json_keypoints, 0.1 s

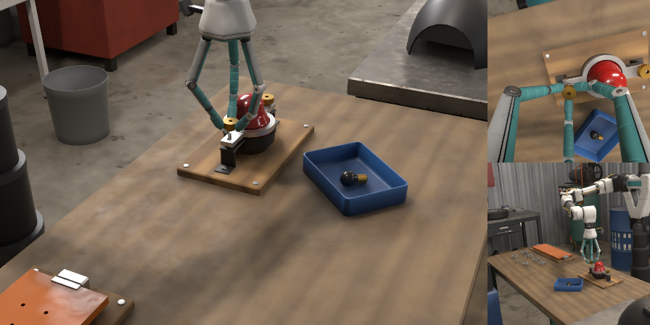R 494 42 95, 0 0 -100, 71 70 0, 20, tips 0 -15 198, 14 7 199, -15 8 199. Camera 892 -820 577, -34 79 -51, 92 39 -1
{"arm": {"points": [494.0, 41.9, 215.5, 480.2, 28.0, 95.5, 508.3, 55.8, 95.5], "thumb": [0.0, -15.2, 198.4], "index": [14.2, 7.5, 199.4], "middle": [-15.1, 8.5, 199.2]}}

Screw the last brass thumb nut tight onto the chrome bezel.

{"arm": {"points": [493.8, 42.0, 213.7, 485.0, 33.4, 93.6, 502.6, 51.3, 93.7], "thumb": [0.0, -5.1, 195.3], "index": [-0.4, -0.5, 194.0], "middle": [-1.6, 1.4, 193.9]}}
